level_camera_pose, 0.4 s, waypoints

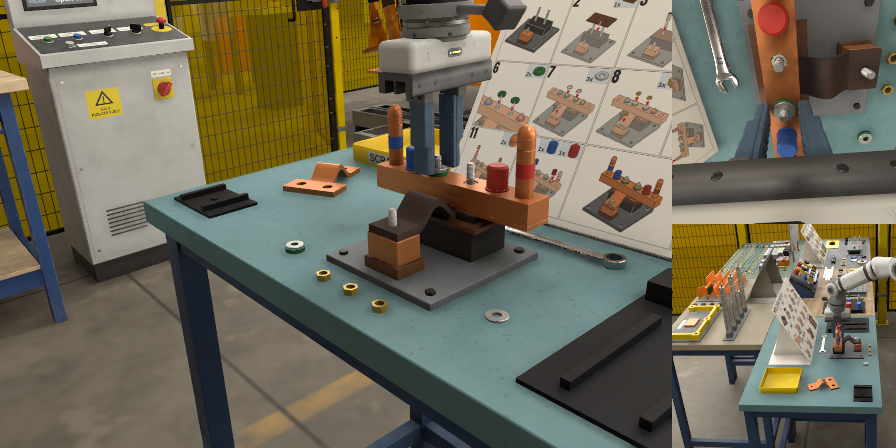R 93 174 613, 0 100 0, -79 0 -61, 26. Base. Camera 1120, -2 36 93, 100 6 0
R523543403500600500421500439026 B500500500

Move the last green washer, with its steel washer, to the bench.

R523545403501600499421500439026
